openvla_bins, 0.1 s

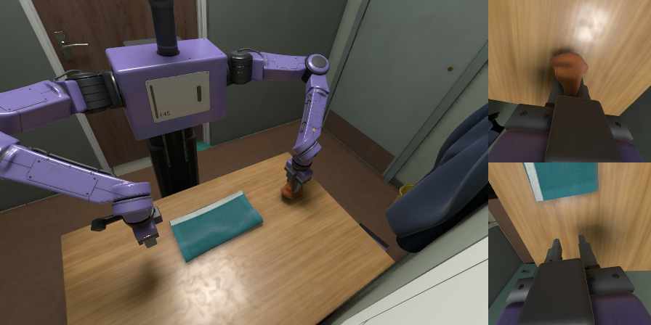R -268 207 673, -14 62 77, 51 71 -48, 35. L 192 97 952, -8 70 71, -57 -62 54, 23. Base. Camera 1597, 8 -70 -71

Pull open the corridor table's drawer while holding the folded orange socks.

128 128 128 128 128 128 95 135 129 112 127 128 127 35 128 128 128
